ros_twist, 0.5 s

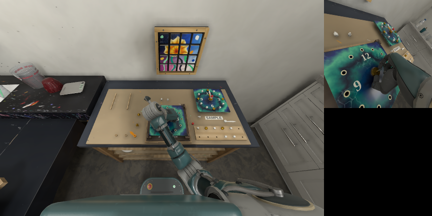R 467 -41 858, 1 0 -100, 50 -87 1, 11, tips 18 28 107, 18 65 108, 6 45 62, -10 43 56, -22 42 51. Base. Head 0 54. Camera 125 -2 1455, 59 0 -81, 0 -100 0

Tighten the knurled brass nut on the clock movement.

twist: {linear: {x: 0.004, y: 0.006, z: -0.002}, angular: {x: -0.01, y: 0.00, z: 0.27}}
gripper: {position: 0.013}
thumb: {thumb_x: -0.003, thumb_y: -0.024, thumb_z: 0.011}
index: {index_x: -0.003, index_y: 0.026, index_z: 0.010}
middle: {middle_x: 0.000, middle_y: 0.000, middle_z: 0.000}
ring: {ring_x: 0.000, ring_y: 0.000, ring_z: 0.000}
little: {little_x: 0.000, little_y: 0.000, little_z: 0.000}
cmd_vel: {linear: {x: 0.000, y: 0.000}, angular: {z: 0.000}}
head: {pan: 0.00, tilt: 0.00}
